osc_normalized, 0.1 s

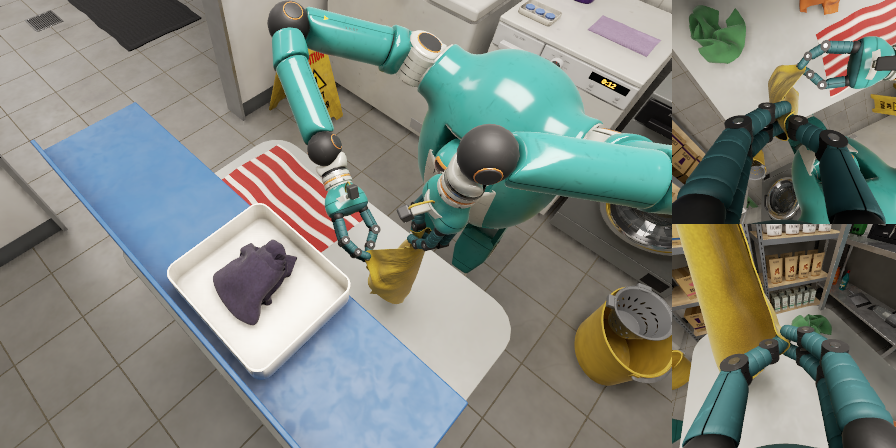R 487 -1 1061, 34 85 -41, 94 -35 4, 0, tips 0 -3 145, 12 4 146, -12 3 147. L 465 85 1202, 3 -19 -98, -45 -88 16, 0, tips 0 1 144, 12 0 147, -12 -2 146. Base. Camera 846 239 1809, -41 -37 -83, -70 72 2

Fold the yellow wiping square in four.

[-0.007, -0.015, 0.005, -0.034, 0.009, 0.012, 1.00, 0.000, 0.000, 0.000, 0.000, 0.000, 0.000, 0.000, 0.000, 0.000, -0.007, 0.008, -0.016, -0.009, 0.030, 0.114, 1.00, 0.000, 0.000, 0.000, 0.000, 0.000, 0.000, 0.000, 0.000, 0.000, 0.000, 0.000, 0.000]
